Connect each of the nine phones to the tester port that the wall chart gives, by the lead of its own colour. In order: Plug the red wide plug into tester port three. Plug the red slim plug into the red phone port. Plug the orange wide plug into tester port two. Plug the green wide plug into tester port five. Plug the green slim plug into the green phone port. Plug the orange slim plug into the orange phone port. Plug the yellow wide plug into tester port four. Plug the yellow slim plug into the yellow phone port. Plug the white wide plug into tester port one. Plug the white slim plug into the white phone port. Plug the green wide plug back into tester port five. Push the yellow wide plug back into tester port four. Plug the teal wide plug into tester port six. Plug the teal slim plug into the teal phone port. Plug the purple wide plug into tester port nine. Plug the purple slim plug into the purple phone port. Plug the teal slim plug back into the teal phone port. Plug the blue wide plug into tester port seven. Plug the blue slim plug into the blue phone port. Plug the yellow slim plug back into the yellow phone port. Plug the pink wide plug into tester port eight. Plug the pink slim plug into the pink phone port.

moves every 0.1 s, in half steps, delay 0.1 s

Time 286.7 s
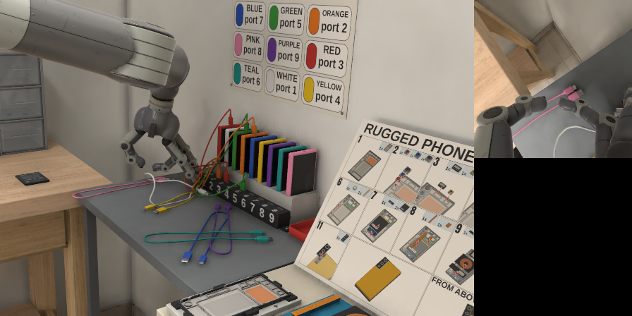C516 R447608585479596519598522497019t500478657i530625657m500520660r470626655e463523474

R485500514
R485502514r500498502
R487502512r500498502
R487502512r500497503
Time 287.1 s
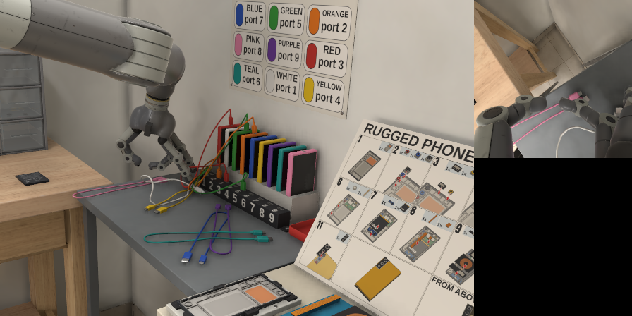C516 R445608588479596519598522497019t500478657i530625657m500520660r470625655e462523477

R487500512r500496504
R489500509r500495505
Rr500497503
Rr500497503
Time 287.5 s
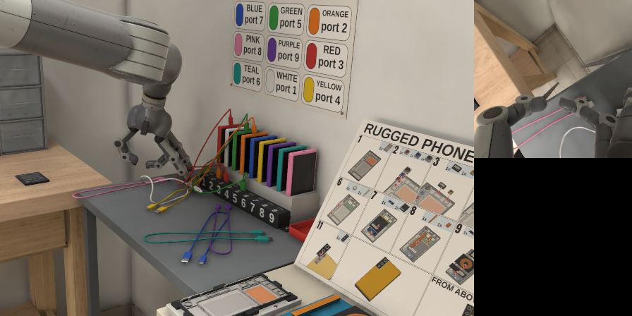C516 R442608590479596519598522497019t500478657i530625657m500520660r470625656e461523480

hold
hold
hold
hold
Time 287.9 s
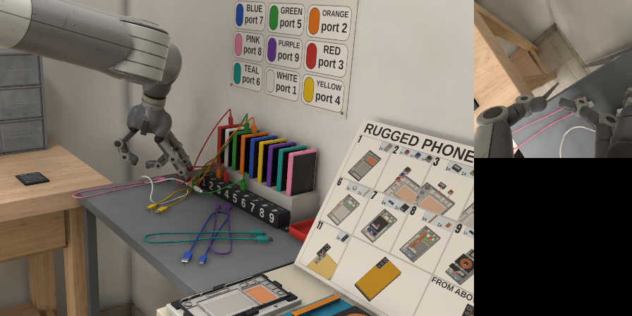C516 R442608590479596519598522497019t500478657i530625657m500520660r470626656e461523480

hold
R493502505r500496504
R488502511e492510506
R485502514
R485502514r500496503
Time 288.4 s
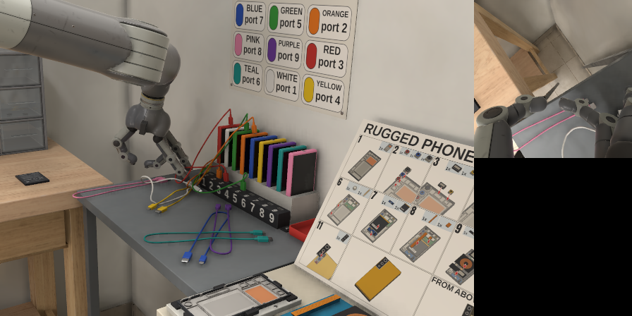C516 R441608591479596519598522497019t500478657i530625657m500520660r470627655e460523481

R484500515r500494505
R485500514r500496504
R491500508r500496504
R495500503
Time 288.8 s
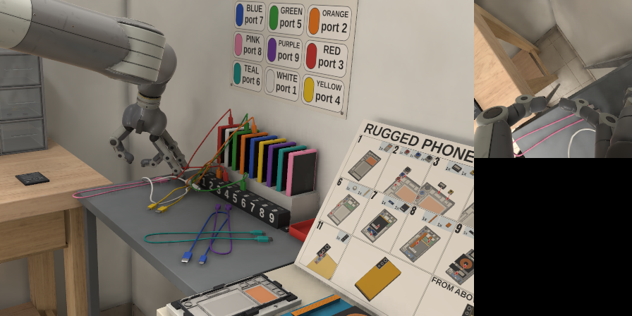C516 R439608594479596519598522497019t500478657i530625657m500520660r470626656e458523484

hold
hold
Rr500496504
hold
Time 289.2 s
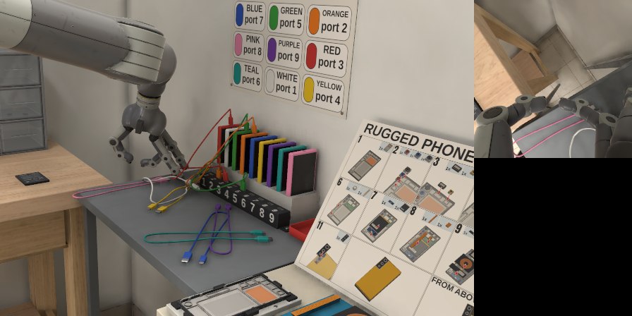C516 R438608594479596520598522497019t500478657i530625657m500520660r470625657e458524484

hold
Rr500498502
Rr500499501
R500490497r500499500
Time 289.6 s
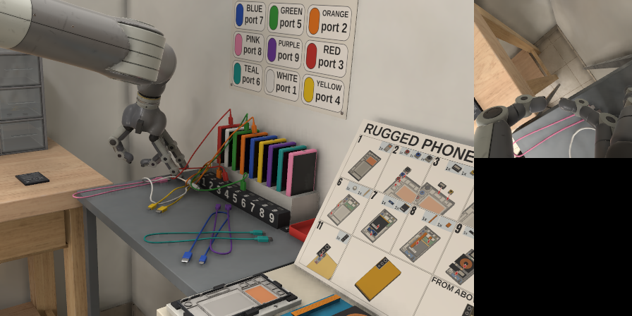C516 R438608594479596520598522497019t500478657i530625657m500520660r470623659e458524484

R505476491
R508468488r500499500
R508468488r500501498
R505458491r500504495
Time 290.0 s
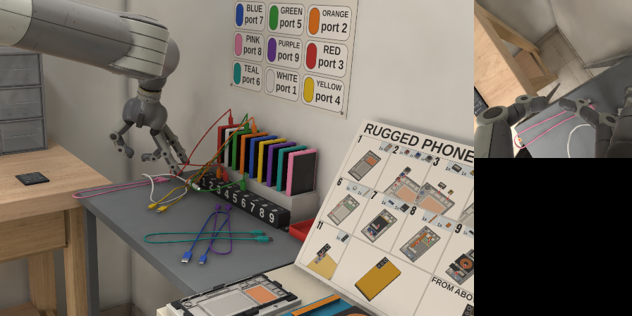C516 R439603592479596520598522497019t500478657i530625657m500520660r470618663e460521482

R502444491r500506493e513476488
R502436491r500507491
R505436491
R508450494498512499500r500506494
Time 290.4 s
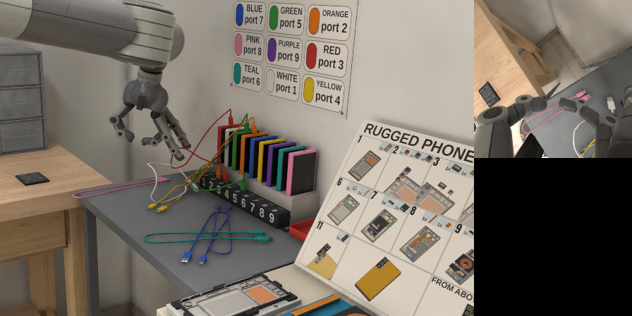C516 R440590590479596520598522497019t500478657i530625657m500520660r470619662e463515479

R511468494497526495500r500503497
R512482492495538493500e508468494
R511488494495544490500r500503497e505464497
R511492494495546490500r500506494e502460504
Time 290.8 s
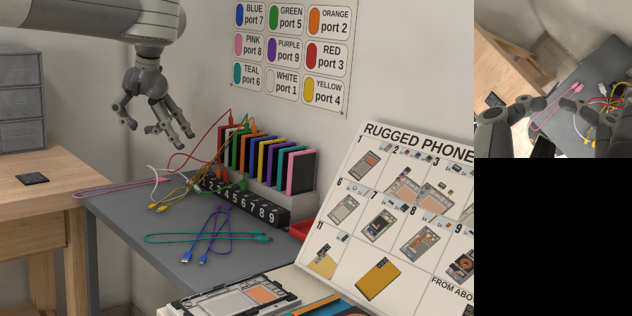C516 R443584589488597522595518474019t500478657i530625657m500520660r470618663e466507477

R514492493495548490500r500507494e499458507
R516492493495548490500e495460512
R516494493495548490500r500503497
R518494494494548489500r500504497
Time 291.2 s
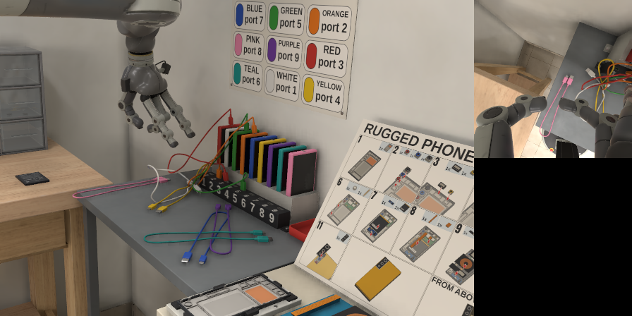C516 R446582587503598520580510441019t500478657i530625657m500520660r470622659e466498478

R515498495494548489500
R517496496495548490500e481468528
R517498496495548490500e477474533
R517498496494548489500e473474535
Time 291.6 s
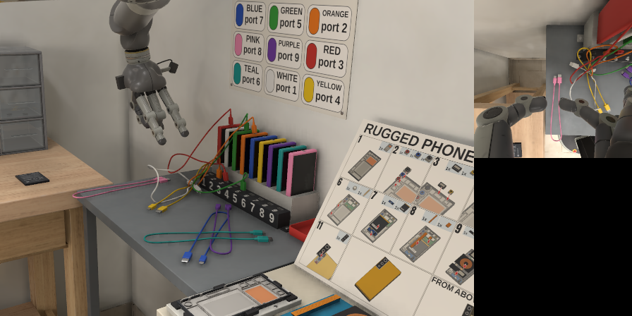C516 R451581586516598512552502415019t500478657i530625657m500520660r470623658e462489484

R517500499494548489500e470480538
R520502499495548493500
R521504497494548498500
R524504497493548502500
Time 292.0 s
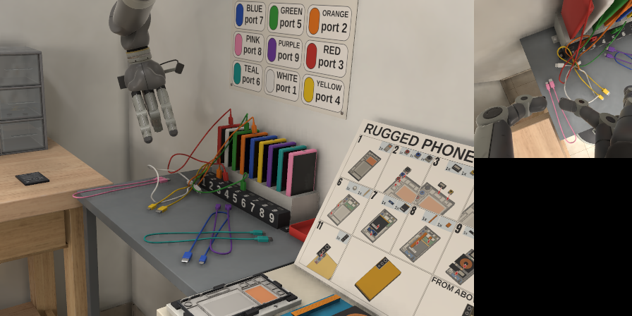C516 R455582585524597500517496402019t500478657i530625657m500520660r470624658e456485491

R524504500493548502500
R523508501494548500500e475516529
R521510500494548500500
R524512500494548500500
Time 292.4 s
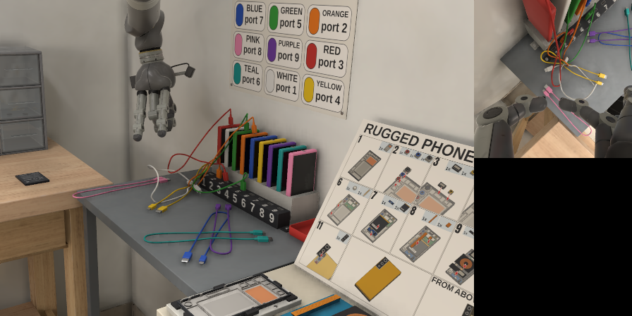C516 R460583584520597487479491403019t500478657i530625657m500520660r470624658e451486498

R524510500496548502500
R524510500496548502500
R524510500494548500500
R521514500494546500500
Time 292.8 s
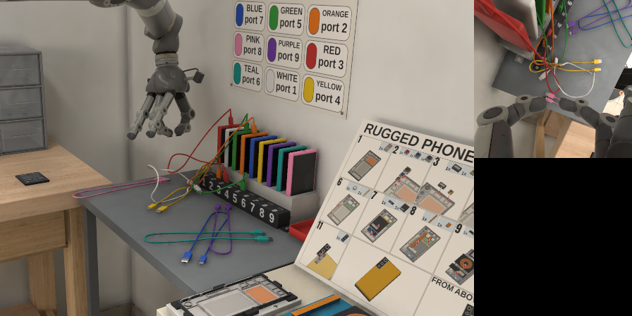C516 R465586584512597477444487418019t500478657i530625657m500520660r470624658e445491505

R517514502496542502500
R514518499497532500500
R511524499497518500500e469548518
R506530500e473548516
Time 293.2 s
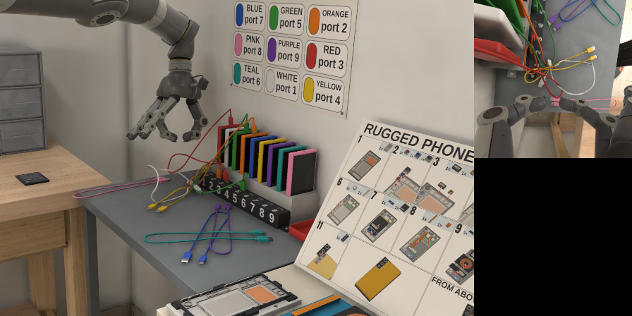C516 R469589584503596472424484438019t500478657i530625657m500520660r470624658e436500511

R503536500
R503524500500500497500
R500510500
hold
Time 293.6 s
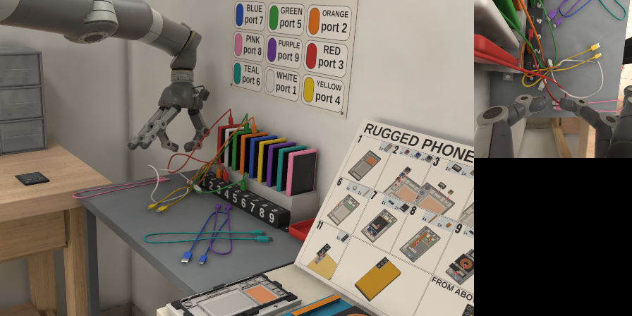C516 R469595584503596471422484439019t500478657i530625657m500520660r470624658e431509514

hold
R509510508507502495500r500501499
R517520514512504492500m500499500
R521524515513506490500
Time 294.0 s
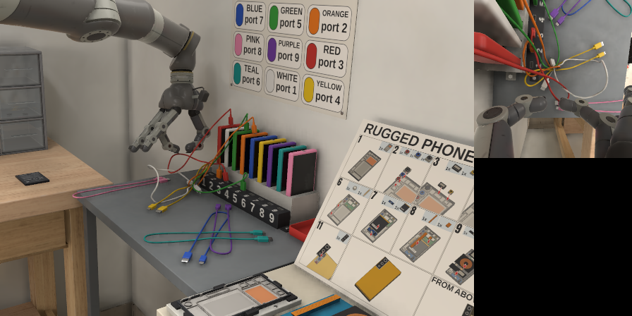C516 R471597585505596474421488439019t500478657i530625657m500520660r470624658e433508513

R520526517513506490500r500502498
R512528513509504492500
R509528508507502495500
R506530505
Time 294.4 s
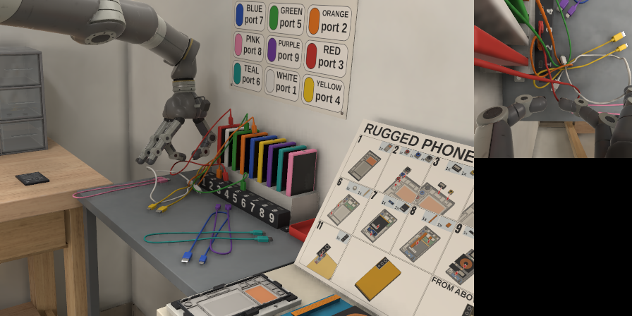C516 R474603588510598481419497442018t500478657i530625657m500519660r470623659e435509511

R504530501501500498500
R498530499501500498500
R500526494
R503516487
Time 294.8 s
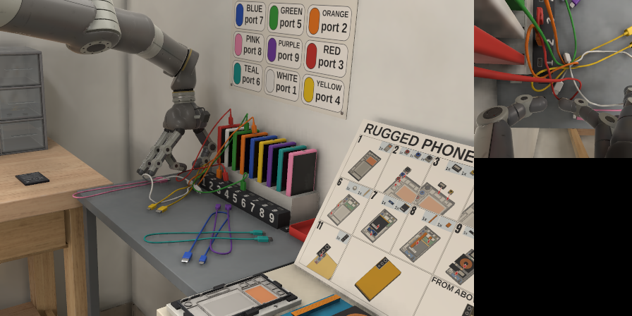C516 R475610588511598482419499442018t500478657i530625657m500519660r470623659e433513512

R501508480
R501502477
R500502476
R499500486
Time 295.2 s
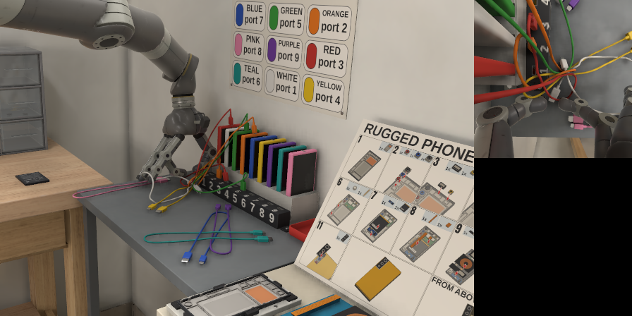C516 R475612584512598483419499442018t500478657i530625657m500519660r470623659e440510507

hold
R500500500
hold
hold
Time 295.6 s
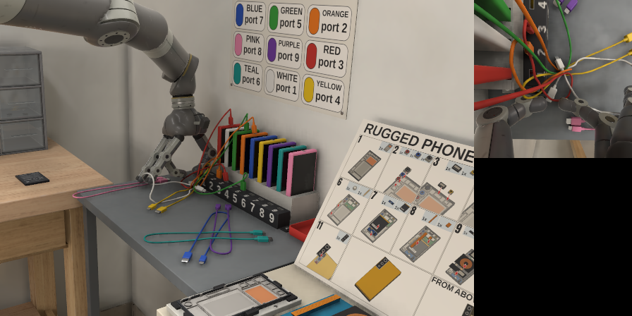C516 R475612582511598483419499442018t500478657i530625657m500519660r470623659e443509505

hold
hold
R498506506
R497510513
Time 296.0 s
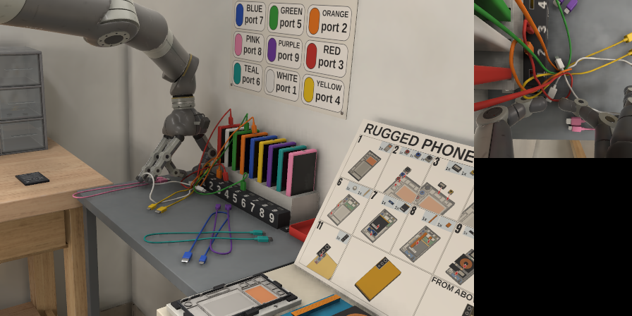C516 R475612583511598483419499442018t500478657i530625657m500519660r470623659e443509505

R494512516
R495512515
hold
R500502503
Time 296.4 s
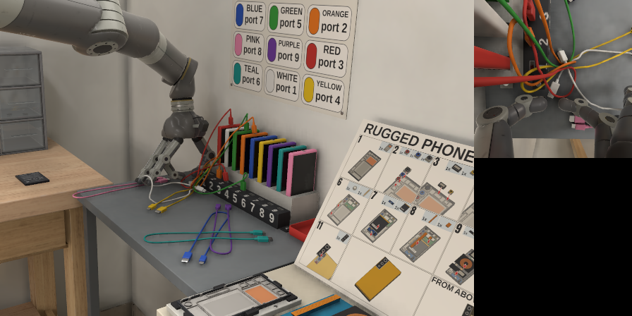C516 R474614586511598482419498442018t500478657i530625657m500519660r470623659e437514509

hold
hold
hold
hold
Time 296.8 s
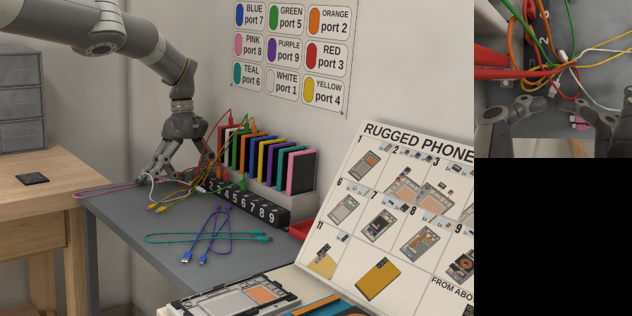C516 R474614586511598482419499442018t500478657i530625657m500519660r470623659e436514510

hold
R502500494
R508502488497502500500
R507502485
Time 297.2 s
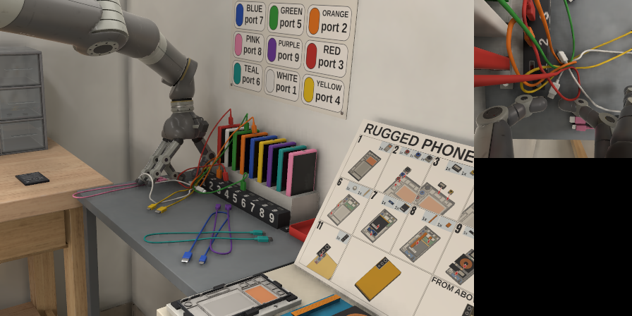C516 R474615585511598482418499442018t500478657i530625657m500519660r470623659e437514509

R506504487
R507502485497502500500
R506502487
R502502494
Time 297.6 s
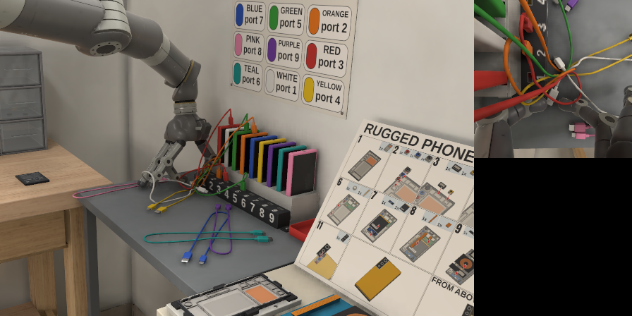C516 R476615582511597480417498444018t500478657i530625657m500519660r470623659e439514508

hold
hold
hold
R504500495t500505500m500495500r500502498
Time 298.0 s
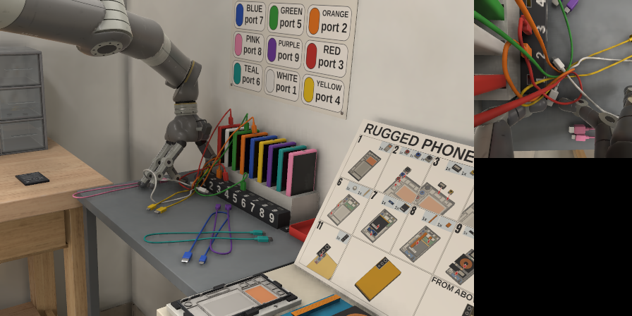C516 R476615581511597480417497444018t500478657i530625657m500519660r470623659e439514507

R508500491
R507498492m500495500
Rt500504500m500495500
Rt500500499i500499501m500497499r500502498
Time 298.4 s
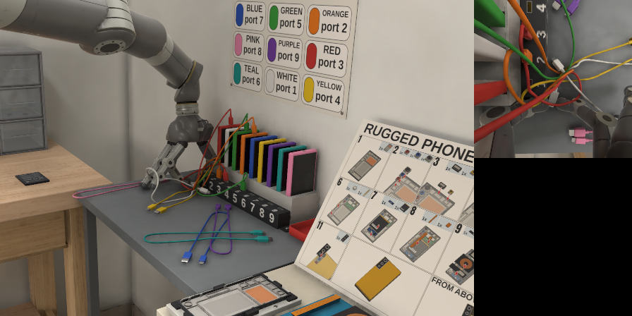C516 R478615580511597480418497444010t500482658i530625657m500515660r470622659e441513506

Rt500503498i500494505m500493496r500499500
Rt500506496i500493506m500488493r500495504
Rt500507497i500492506r500493506
Rt500506497i500492506m500491495r500494505
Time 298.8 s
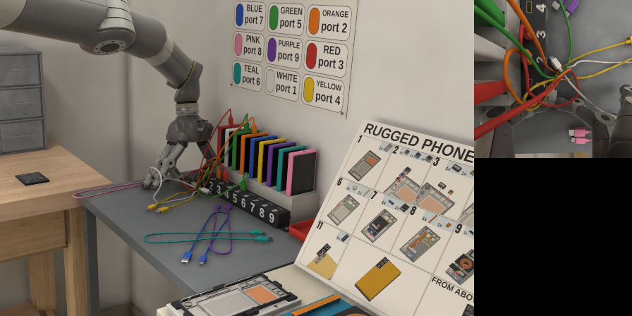C516 R477615580511597480418497444008t500482658i530619661m500513659r470617664e441513506

Rt500506497i500492506m500492496r500493505
Rt500507497i500492505m500490496
R502502501t500508496i500492505m500489494r500494504
R496500507500502500500i500492505m500488494
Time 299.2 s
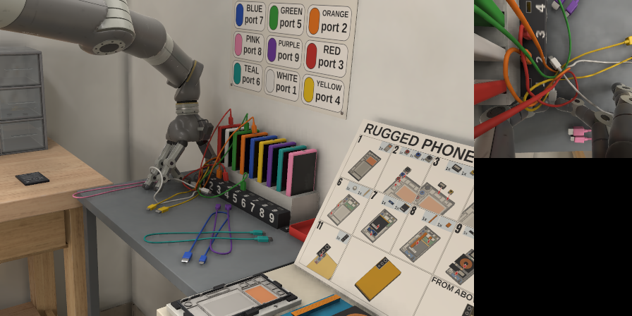C516 R477615580510597480418497443007t500482658i530609668m500513660r470613667e441513506

R490498515502502501500i500492505r500495503
R486498520502502501500i500492505
R486498520502504501500i500492504
R483498520503506503500
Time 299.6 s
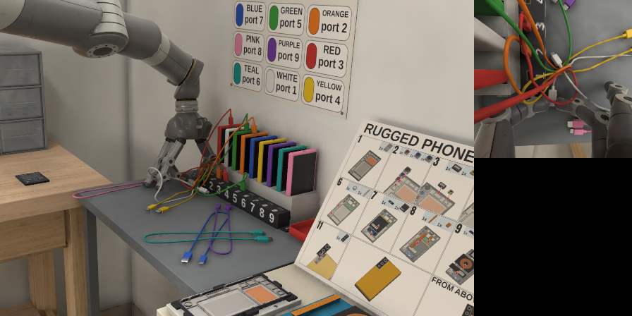C516 R475614583507598480417494444007t500482658i530600674m500513660r470605672e437515509

R482496521506506505500
R482496524508506507500
R479496524509506508500t500506497i500498501m500491496r500505497
R478496526509508508500t500504498m500494497
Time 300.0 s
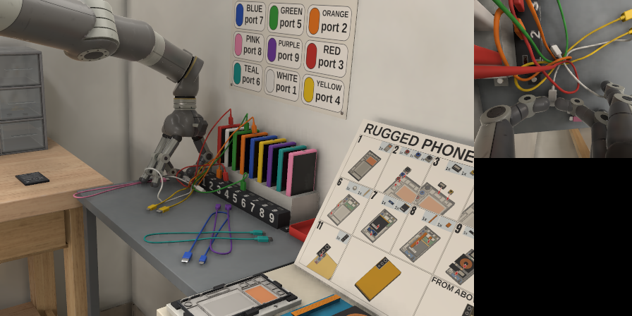C516 R470613588501599484415493448007t500482658i530596676m500513660r470602674e432517512

R482494524509508511500i500500499r500506496
R480496523509506511500i500502499r500505497
R484498518508506507500
R491498511505504504500
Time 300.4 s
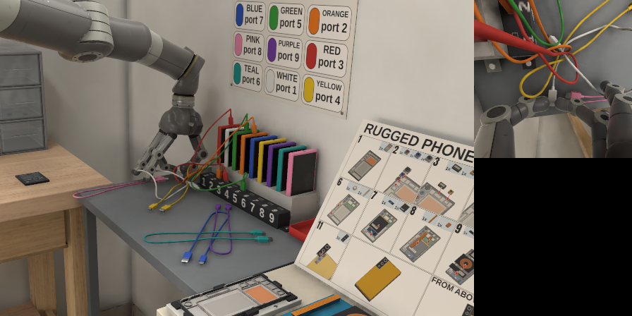C516 R466612593494599491413490452007t500482658i530596676m500513660r470606672e429518513

R497498503
hold
hold
hold
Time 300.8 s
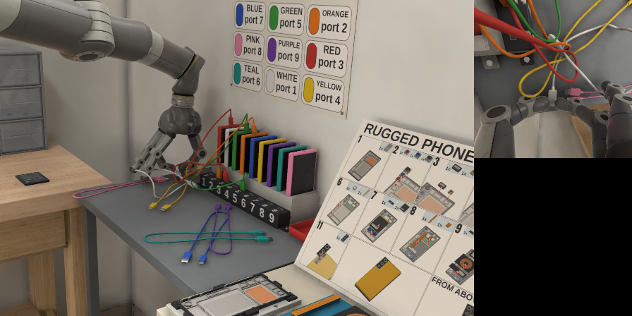C516 R465612594493599492412490453007t500482658i530597675m500513660r470608671e430517513

hold
hold
hold
R503486500502500501500
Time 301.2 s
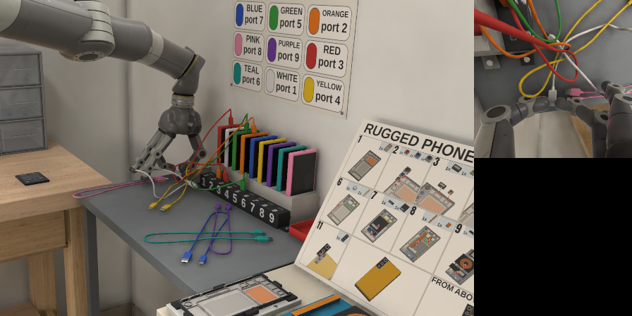C516 R465612594493599492412490453007t500482658i530597675m500513660r470608671e430517513

R504472498503500503500
R507466495506500502500t500505498m500493497
R505466494507502504500t500504498m500494497
R504468498506502505500i500501500
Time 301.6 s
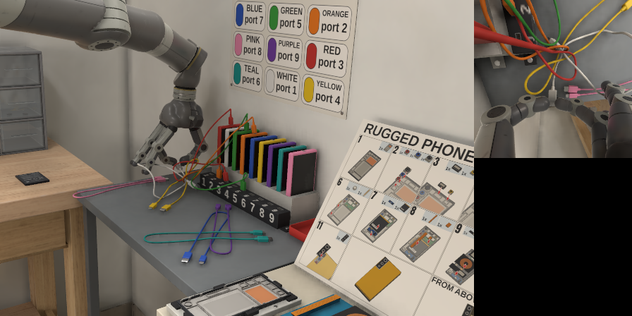C516 R466606593491600495412490453007t500482659i530597675m500513660r470608671e439512508

R500472506506502505500
R497482510507510504500
R492490512510518503500
R490494518513524503500r500502499
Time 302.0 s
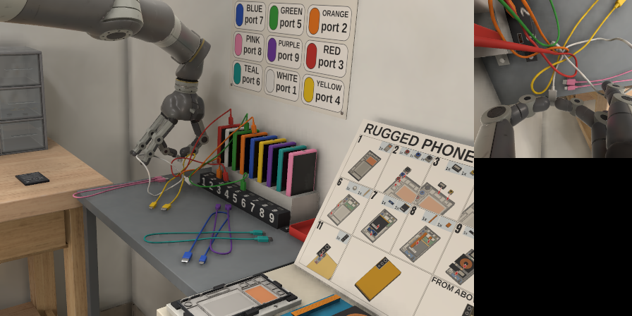C516 R466601595489599501410490457007t500482659i530598675m500513660r470608671e445506504

R483498525515526505500
R480500530515528505500t500505497i500499500m500492496r500501499
R480500530516530503500t500506497
R481500528517530504500i500498500m500490495r500498501
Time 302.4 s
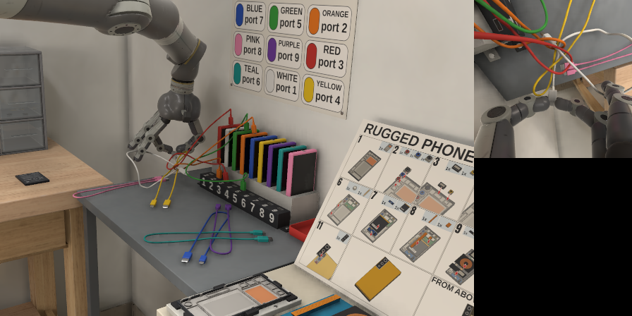C516 R462601601488598514403491476007t500482659i530597676m500513660r470609670e450504500

R482502527517530504500t500507496m500489494r500496502
R481502528516528503500t500508495i500499500m500488493r500495503
R482500527516526503500m500487493r500495503
R485500521511520502500r500495503
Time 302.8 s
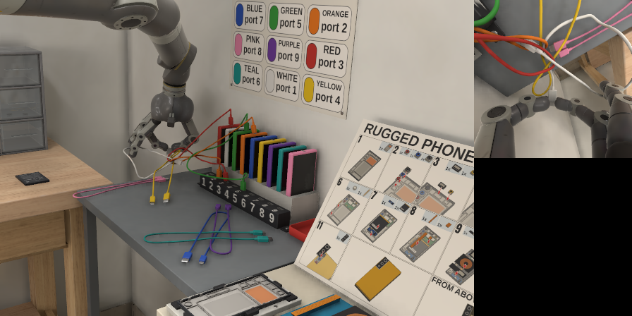C516 R458601608490595529400491498007t500482659i530594676m500513660r470604672e453500497

R490500512509514502500
R493502508t500507496m500489494r500498501
R499500502503502500500t500505497m500492496
Ri500501500m500494497
